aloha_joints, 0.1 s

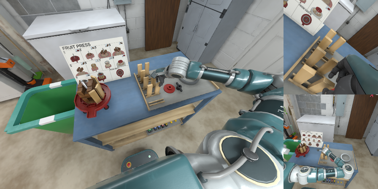R joints 73 79 -81 127 52 -63 57, 475 -260 135, -1 0 -100, 100 -1 -1, 14, tips 15 27 124, 15 68 126, 6 43 74, -10 41 66, -22 40 59. Torso joints 712. Base. Head -18 55. Camera 121 -28 592, 54 -18 -82, -32 -95 0
[1.265, 1.375, -1.413, 2.218, 0.907, -1.101, 1.001, 0.14, 0.015, 0.027, 0.124, 0.015, 0.068, 0.126, 0.006, 0.043, 0.074, -0.010, 0.041, 0.066, -0.022, 0.040, 0.059, 0.712, 0.000, 0.000, 0.000, -0.322, 0.962]

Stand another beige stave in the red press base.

[1.265, 1.375, -1.413, 2.219, 0.905, -1.101, 1.003, 0.13, 0.015, 0.028, 0.124, 0.015, 0.065, 0.126, 0.006, 0.043, 0.073, -0.010, 0.041, 0.066, -0.022, 0.040, 0.059, 0.712, 0.000, 0.000, 0.000, -0.321, 0.961]
